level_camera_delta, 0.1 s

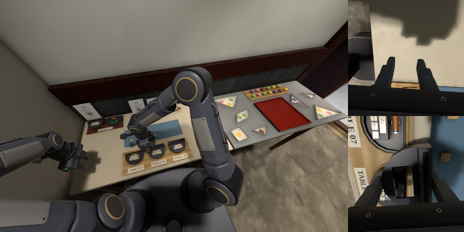R -163 654 285, 0 100 0, -35 0 94, 77. L -440 599 164, 0 100 0, -24 0 97, 36. Base. Camera 727, 0 80 60, 100 0 0

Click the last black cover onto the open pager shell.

R452500463500508500489 L500500500500500500500 B500500500
